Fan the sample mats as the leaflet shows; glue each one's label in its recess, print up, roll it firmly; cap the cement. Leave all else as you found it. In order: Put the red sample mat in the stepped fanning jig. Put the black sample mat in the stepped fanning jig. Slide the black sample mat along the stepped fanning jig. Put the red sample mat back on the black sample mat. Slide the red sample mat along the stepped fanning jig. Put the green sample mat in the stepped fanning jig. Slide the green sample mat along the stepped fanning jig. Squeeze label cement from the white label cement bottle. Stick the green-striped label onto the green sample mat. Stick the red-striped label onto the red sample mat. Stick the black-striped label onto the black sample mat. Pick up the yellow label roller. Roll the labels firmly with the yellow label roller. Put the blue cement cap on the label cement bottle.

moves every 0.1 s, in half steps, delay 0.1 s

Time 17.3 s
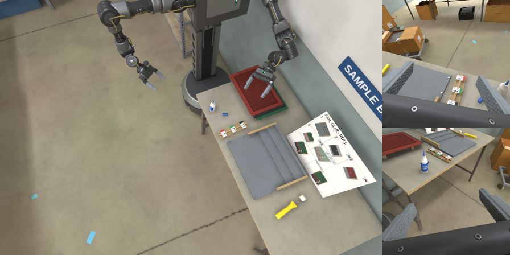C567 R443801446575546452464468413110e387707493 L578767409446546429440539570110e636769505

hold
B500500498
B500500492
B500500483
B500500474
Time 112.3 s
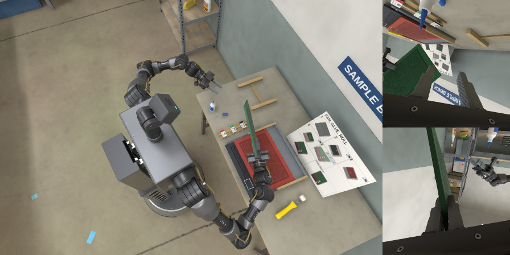C567 R578790350494501600404527494008e547802229 L537808440580540456551492586040e419787466

R461508453509524582500 L482540561611516494500
R463514453513526581500 L480540560611524503500
R461520453515526581500 L480542558609530513500
R462528455521524579500 L479542554604536525500
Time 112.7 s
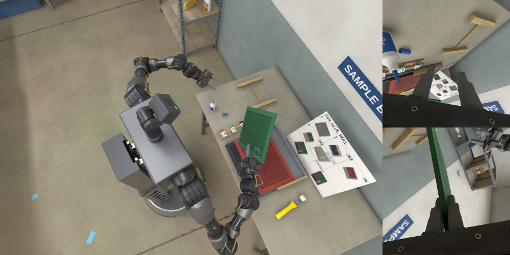C567 R571793341514501599405471513008e529806220 L533815452580558485557435551040e416782469

R462536457525524578500 L478542550599542532500
R462546457527526578500 L481538545588546538500
R462552457529526576500 L482534539577546543500
R462560457534526572500 L486524528557538537500
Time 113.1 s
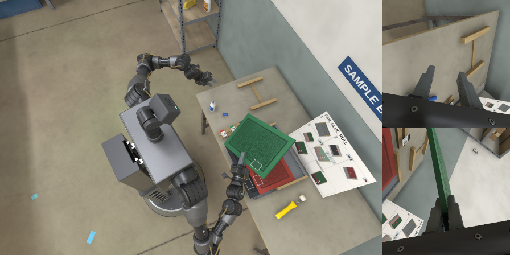C567 R564800332532501595440423521008e507809214 L529823461566574509575435487040e423778472

R462572457538524570500 L490516519537528529500
R460590455533522560500 L493510508518514517500
R458608456526516546500
R460620457518510525500
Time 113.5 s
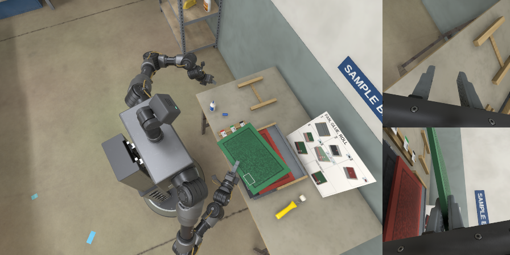C567 R556817321550501587492401506008e476809215 L527827466553582520579460454040e432776473

R463620461510504510500
R471600469
R479570480
R490534492
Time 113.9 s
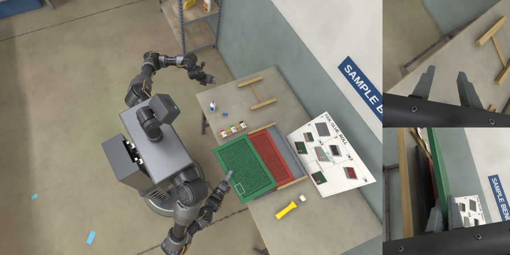C567 R550837314552501585502400500008e470808216 L527827466553582520580460455040e433776473

hold
hold
hold
hold
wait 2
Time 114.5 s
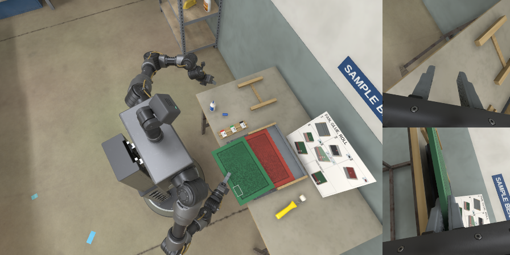C567 R549842313552502585502400501008e470808217 L527827466553582520580460455040e433776473

hold
R500494500
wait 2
R505504505505502493500
R512510508506504490500
R519510510
R518502508
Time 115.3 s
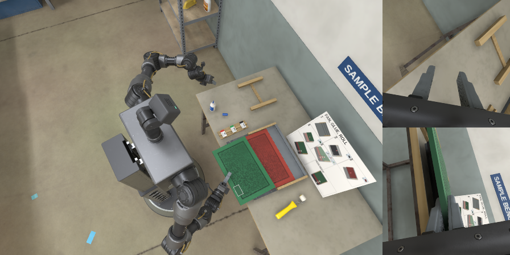C567 R551843314554499584500400499008e471810219 L527827466553582520580460455040e433776473

R520498506503500493500
R519496504
R519496504503502493500
R518494506503504495500
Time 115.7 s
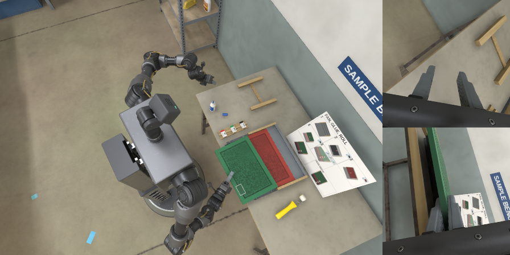C567 R555844315554499584499400499008e474813221 L527827466553582520580460455040e433776473

R512496510503506495500
R507496515503508495500
R508496517503508493500
R510496518503506495500
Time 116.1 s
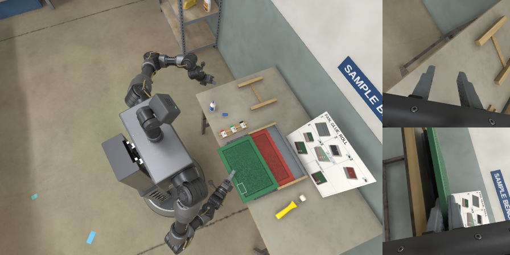C567 R557844318557499582499400499008e474814223 L527827466553582520580460455040e433776473

R512498516503504495500
R509500512
R503500505503502493500
R500498502
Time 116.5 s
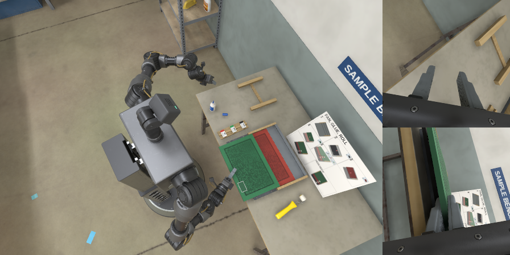C567 R559845320559499581499400499008e473817227 L527827466553582520580460455040e433776473

hold
hold
hold
R498500500498500502512
hold
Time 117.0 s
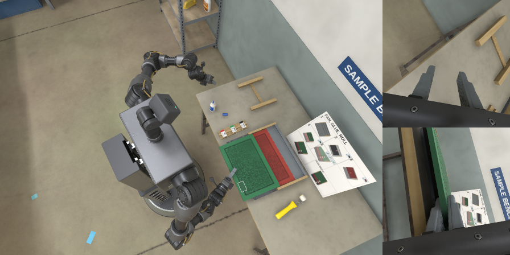C567 R559845321559498580498400499008e473817228 L527827466553582520580460455040e433776473

hold
hold
R500502498
R491502486
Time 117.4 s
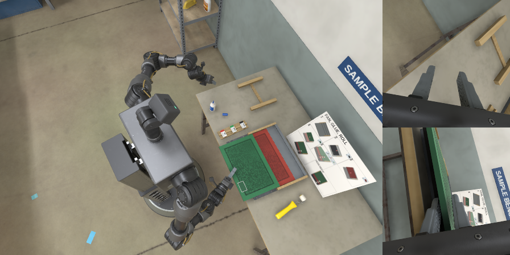C567 R559845321559499580499400500020e473817228 L527827466553582520580459455040e433776473

R480502472 L500498500
R468502458
R463500453500500502540
R461494451498502502540
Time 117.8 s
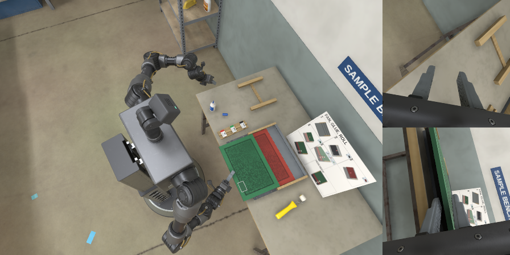C567 R555845315559499580499400500020e470814225 L527827466553582520580459455040e433776473

R463484459495504505540
R470466486488508509538
R483448514483512514500
R491442526483514514500
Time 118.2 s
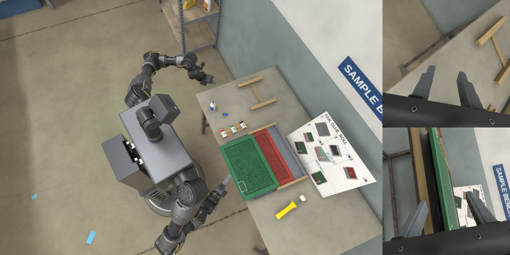C567 R548841309562506578504400505074e463807219 L527827465553582520580460455040e433776473

R493452524486510513500
R495472513491506508500
hold
hold
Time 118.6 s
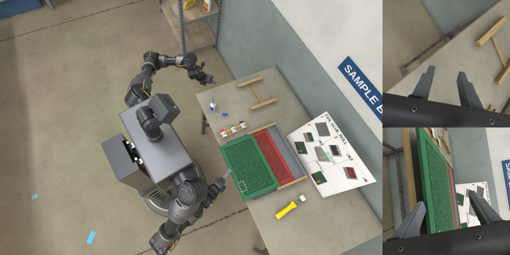C567 R547833313566518573512402513076e456805221 L527827466553582520580459455040e433776473

hold
hold
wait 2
R502502500
hold
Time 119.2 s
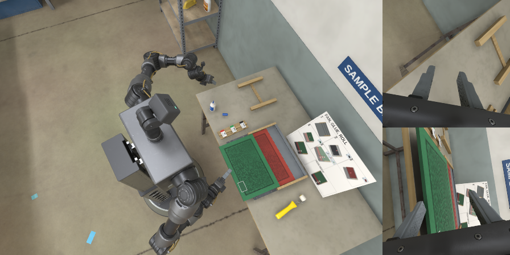C567 R547833313566518573512402513076e456805221 L527827466553582520580459455040e433776473

hold
hold
R511500504
R522498509
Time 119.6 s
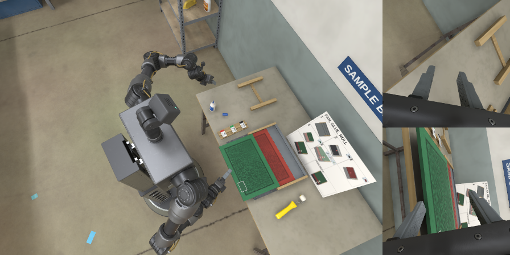C567 R548834313566518573512402513076e457806221 L527827466553582520580459455040e433776473

R534498515502500498500
R538498516
R543500517
R551500518
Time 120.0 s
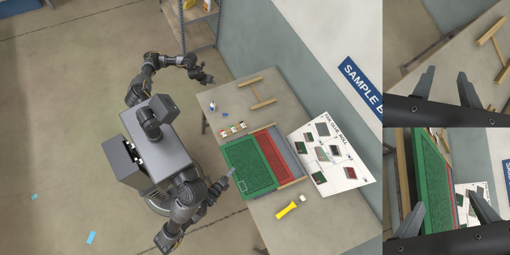C567 R553833316566517573512401513076e461809223 L527827466553582520580459455040e433776473

R560500520
R562500521
R561500519500502498500
R560500522
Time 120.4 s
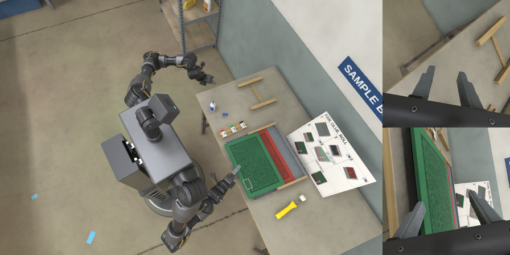C567 R562833320565518574512402513076e469814225 L527827466553582520579459455040e433776473

R560500522
R560498520
R561498519
R562498521
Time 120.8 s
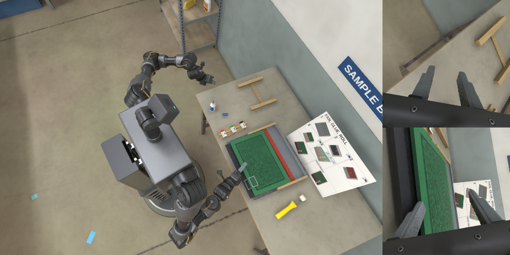C567 R571833323566518573513402513076e478819229 L527827465553582520579459455040e433776473

R562500521
R560498522
R558498522
R556498523
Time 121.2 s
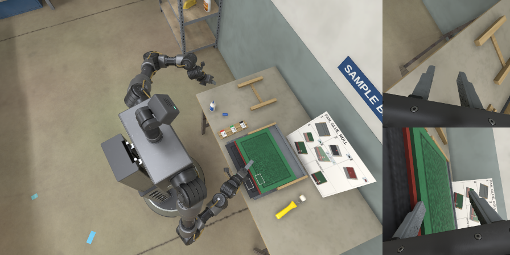C567 R581833327566518573513402513077e488822233 L527827465554582520579459455040e433776473

R547500519
R540500516
R537498512
R533500511
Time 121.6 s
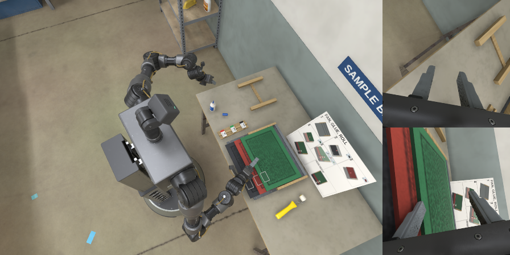C567 R588833330566518573513402513076e495824237 L527827465553582520579459455040e433776473

R526500509
hold
hold
hold
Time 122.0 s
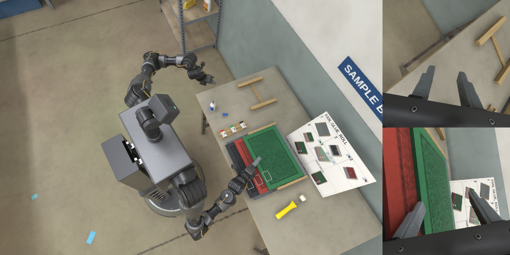C567 R591833331566518573513402513076e498825238 L527827466553582520579459455040e433776473

hold
hold
R489488496499500496500
R474474493496498491500
R472466502480492474500
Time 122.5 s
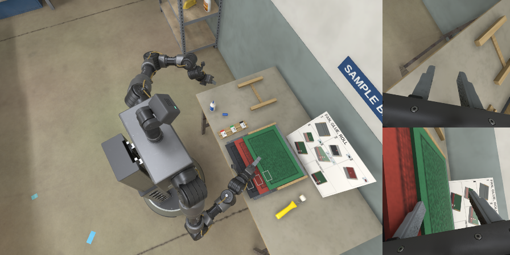C567 R589831331566517573510402514076e497824237 L527827466553582520580460455040e433776473

R479470517461484453500
R487472534446478438500
R491472545438474430500
R493474551437474426500
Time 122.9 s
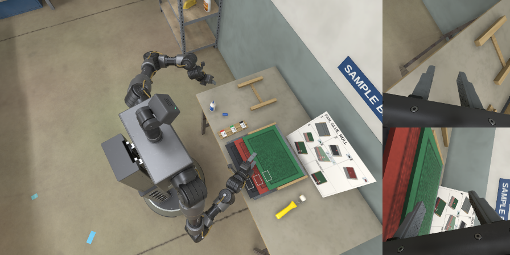C567 R586826335563517575478411539076e499824236 L527827466553582520580459455040e433776473

R493474553439474425500
R492478559439474425500
R493480561439474425492
R494482567440472423500
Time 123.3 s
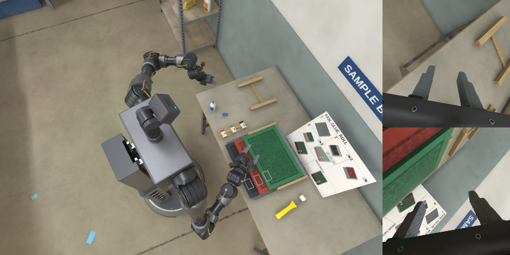C567 R585821347558519579430463561076e509825241 L527827466553582520580460455040e433776473

R494484569442472422500
R495484573444472420500
R494486575444472420500
R494486577446472420500
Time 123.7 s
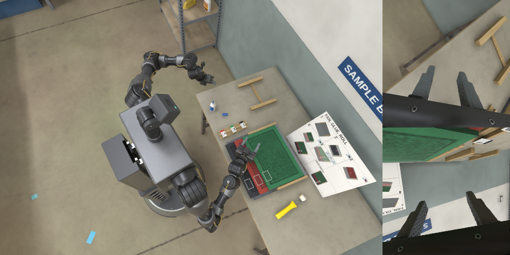C567 R584818361553520582416527548068e518826250 L527827466553582520580460455040e433776473

R494490579448470419500
R494492579449470417500
R494494577450470419500
R494494577451470416500
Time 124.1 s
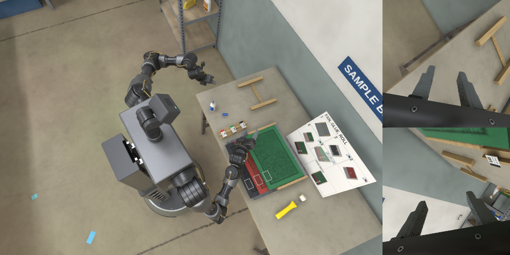C567 R583816374549520585436574519068e525825257 L527827466553582520580460455040e433776473

R496494577451470416500
R494498577453470414500
R496498575455470416500
R495500571457470415500
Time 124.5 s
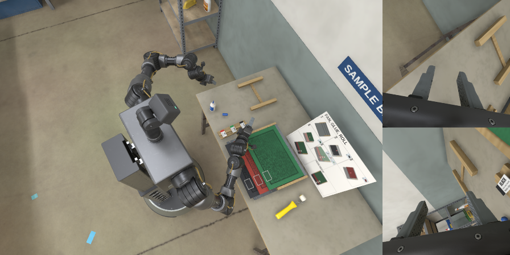C567 R582816391543522588494597478068e538821270 L527827466553582520580460455040e433776473

R496500566457470413500
R495502564459468413500
R497502560461468414500
R496504556463468412500
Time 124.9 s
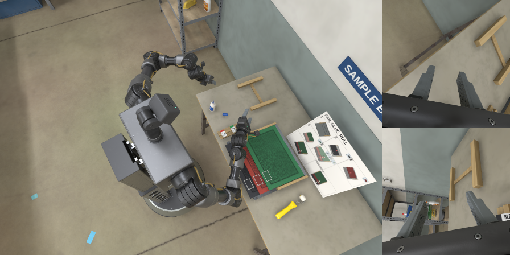C567 R581816403538523589546579460068e546817277 L527827466553582520580460455040e433776473

R496506550463468414500
R495506544465468415500
R498506537469470421500
R498506529474476436500
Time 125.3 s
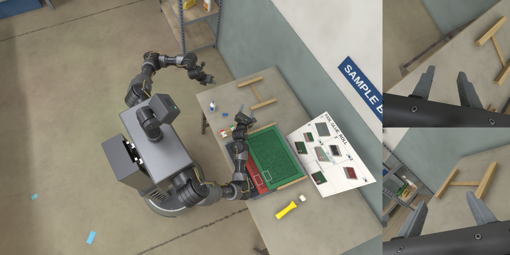C567 R581817412533524591587529461068e556809284 L527827466553582520580460455040e433776473

R498504521482484455500
R498502511491492477500
hold
hold
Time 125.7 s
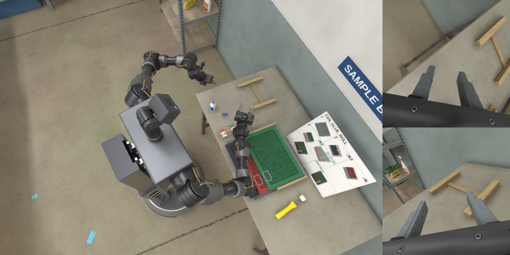C567 R580818416531526592595500468068e561804288 L527827466553582520580459455040e433776473

R500500498500500500500
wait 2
B496500502
B486500508
B472500516
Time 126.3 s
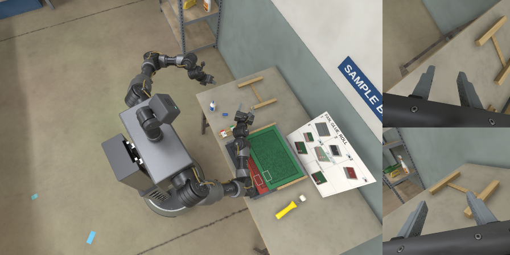C567 R580818416530526592595500469068e560804288 L527827466553582520580460455040e432776472

B458499523
R489492498 L489494496 B447499528
B440498531
B438498533
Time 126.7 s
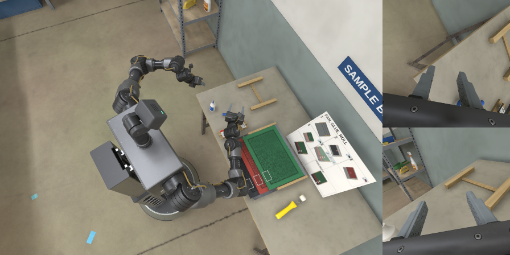C567 R557818416524526594597500476068e544804286 L500827461552582524583460461040e400776458

B442498532
B450499526
B461499520
B476500513
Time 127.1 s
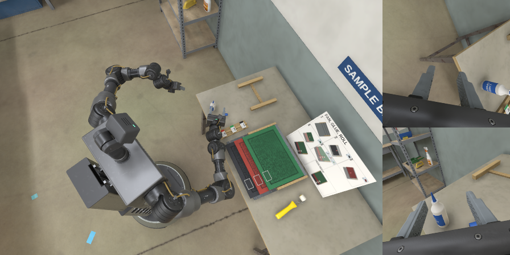C567 R528817412516525595599499484068e529804282 L468827452550582529586459468040e372776443

R507504503 L509504502
L509504504
hold
R502500500
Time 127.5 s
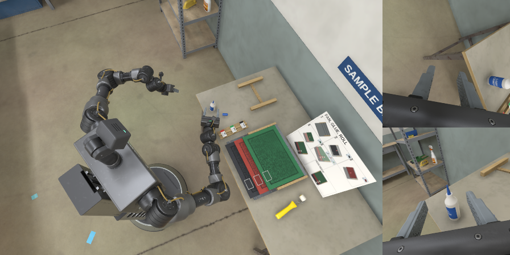C567 R525818411514526596599500485068e528804281 L464827451549582529586459470040e369776441

hold
hold
hold
hold
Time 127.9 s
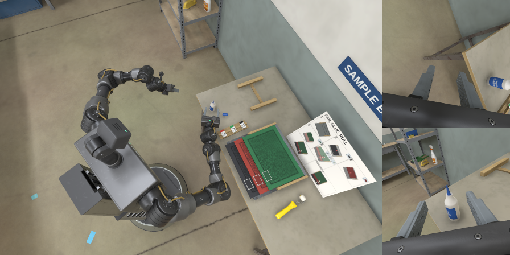C567 R524818411514525596599499486068e528804281 L463827451549582529586459470040e369776441

hold
hold
R500520502
R501544506
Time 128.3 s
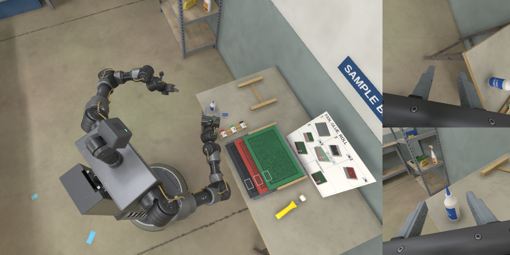C567 R524818411514526596599500486068e528804282 L463827451549582529586459470040e369776441

R501576516
R503588524
R504580528
R504556526
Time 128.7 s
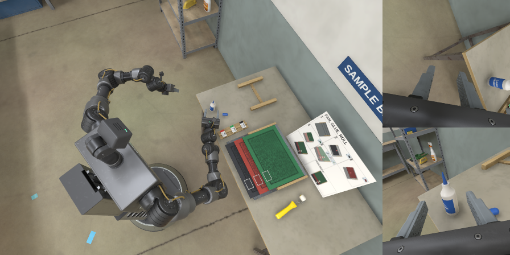C567 R525830414514526596599500486068e523807284 L463827451549582529586460470040e369776441

R502526518
hold
hold
hold
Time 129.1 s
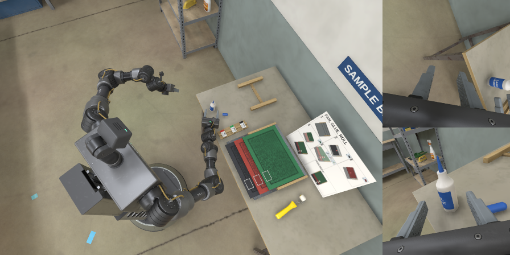C567 R525837418514525596599500486068e519808289 L463827451549582529586459470040e369776441

hold
R503512516
R507522531498500502500
R507526543
R508522547
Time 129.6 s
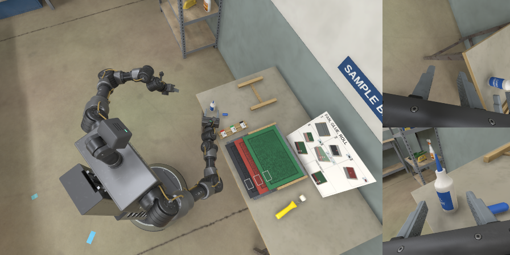C567 R526840421514526596599500486068e517807295 L463827451549582529586460470040e369776441

R506518548
R506514548
R507512543
R506510538
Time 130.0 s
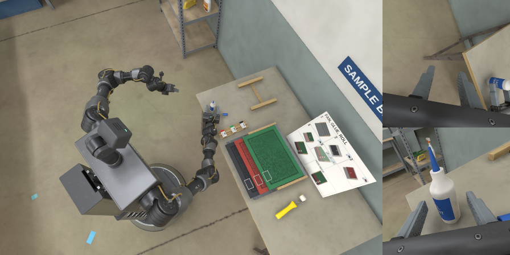C567 R527843430513526596599501486068e513804304 L463827451549582530586460470040e369776441

R503506524
hold
R500500500
R502502498500502500460
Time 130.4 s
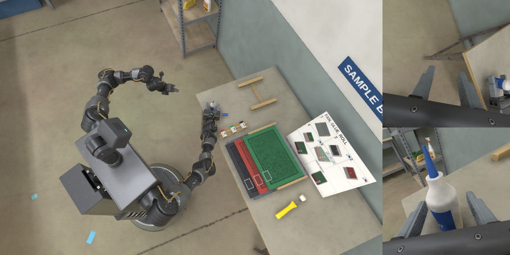C567 R528845435513526596599501486068e509801311 L463827451549582529586459470040e369776441

R502500498500502500460
R500500500500500500460
R500500500500500500460
R500500500500500500460
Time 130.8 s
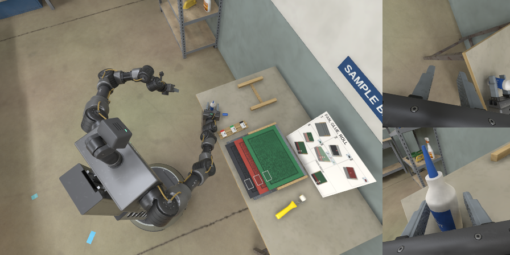C567 R528845435514526595599501485044e509801311 L463827451549582529586459470040e369776441

R500500498500500500463
hold
hold
hold
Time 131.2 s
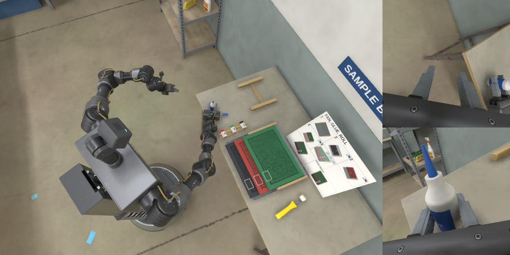C567 R528845435514526595599501485036e509801311 L463827451549582529586459470040e369776441

R500478500
R503456497501502504500
R514444487504510518500
R526450470506522536500
R546460447510536557500
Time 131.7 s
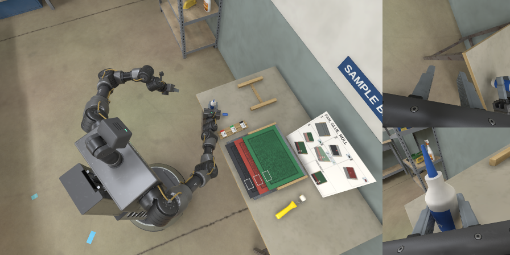C567 R529838434515526595598504483036e513802308 L463827451549582529586459470040e369776441

R564466429516548572500
R579474411522554581500e486554423
R589476399524556583500e479552423
R593480392527554578500e478546425
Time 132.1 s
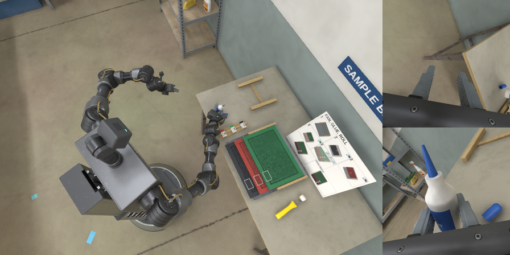C567 R540832422530528591578548460036e514809295 L463827451549582529586459470040e369776441

R593480392530550571500e479538433
R591484392530548565500e479532439
R591484392531548561500e478528447
R593486392533548558500e480524453
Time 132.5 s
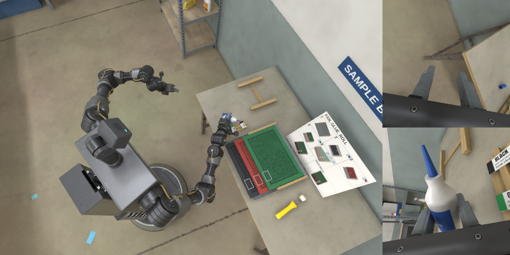C567 R560827398547531583523586455036e509819278 L463827451549582529586459470040e369776441

R589488393535546556500e479520460
R589490393536546554500e481516467
R591490390536546554500e482514473
R591492390540546551500
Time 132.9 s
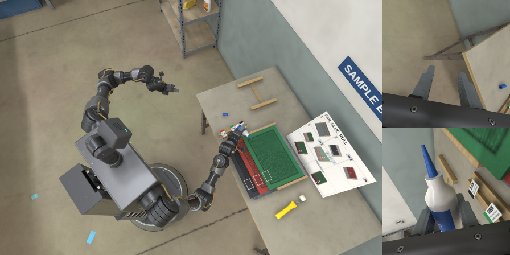C567 R576825380558533575482594473036e506821272 L463827451549582529586459470040e369776441

R591492390542548550500
R591494390545550550500
R591492390549552549500
R589498389553554548500e488502519
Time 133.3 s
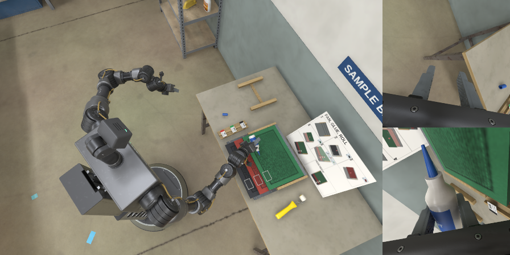C567 R593824358568535564447584510036e503823269 L463827451549582529586459470040e369776441

R589500389558558549500
R587502393562560548500
R582504398565562545500
R567508414562560540500
